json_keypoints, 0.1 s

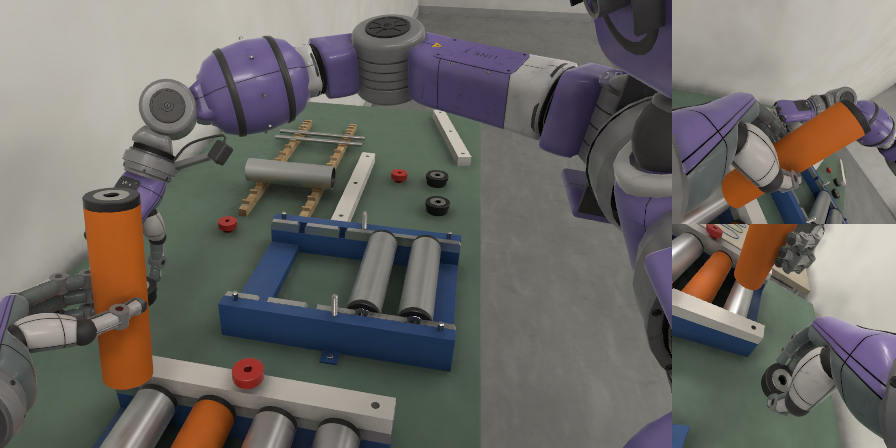R 630 -101 912, 1 1 -100, 31 95 1, 40, tips 15 20 124, 24 74 125, 6 75 125, -10 42 56. L 556 42 1013, -51 -85 -15, -86 50 8, 42, tips 15 -18 124, 22 -74 125, 4 -75 125, -13 -75 121. Base. Camera 266 411 1345, 18 -84 -51, -98 -21 1
{"right": {"points": [628.6, -102.1, 1032.3, 620.4, -129.2, 911.9, 639.1, -72.3, 912.7], "thumb": [15.2, 19.6, 124.1], "index": [23.6, 74.0, 124.9], "middle": [5.6, 74.9, 125.1], "ring": [-10.0, 42.1, 56.0]}, "left": {"points": [616.8, 144.0, 1031.5, 529.5, 57.4, 1016.0, 582.6, 26.7, 1010.9], "thumb": [15.5, -17.9, 124.3], "index": [22.0, -74.3, 125.3], "middle": [3.8, -74.7, 125.2], "ring": [-12.7, -74.7, 121.2]}, "base": [0.0, 0.0, 0.000]}

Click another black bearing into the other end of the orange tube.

{"right": {"points": [628.8, -102.2, 1062.3, 622.7, -122.3, 942.0, 636.7, -79.2, 942.6], "thumb": [16.2, 39.2, 120.0], "index": [22.6, 64.5, 123.1], "middle": [5.5, 64.2, 122.1], "ring": [-10.0, 42.2, 55.9]}, "left": {"points": [616.7, 143.9, 1031.9, 535.9, 53.6, 1015.7, 576.0, 30.4, 1011.9], "thumb": [17.1, -41.7, 118.5], "index": [21.7, -61.6, 122.5], "middle": [3.7, -68.6, 124.1], "ring": [-12.2, -70.9, 120.4]}, "base": [0.0, -0.2, 0.000]}
